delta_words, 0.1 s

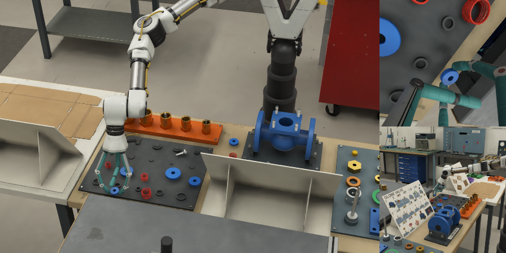R -278 1425 1355, -5 93 -37, -13 -38 -92, 54, tips 0 54 154, 20 13 198, -19 13 199. Base. Camera 1445, -1 65 76, 100 2 0

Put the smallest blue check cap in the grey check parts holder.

R right 17 up 2 away 13 tipaway 0 close 15t500500500i492499498m508499498 B500500500
